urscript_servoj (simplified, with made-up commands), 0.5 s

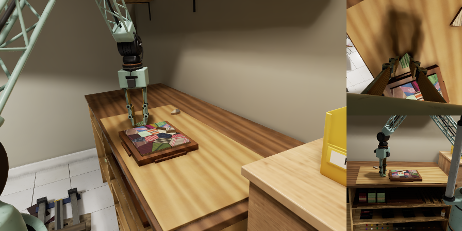R joints -54 42 99 0 39 -7, 503 643 842, 0 0 -100, 88 -48 0, 40. Torso joints 35. Base. Camera 234 -412 1230, 37 87 -33, 91 -41 -7
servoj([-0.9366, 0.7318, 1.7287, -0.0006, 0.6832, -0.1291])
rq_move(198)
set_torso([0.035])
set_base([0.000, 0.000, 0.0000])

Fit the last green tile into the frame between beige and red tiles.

servoj([-0.9331, 0.7085, 1.7238, -0.0010, 0.7125, -0.1671])
rq_move(254)
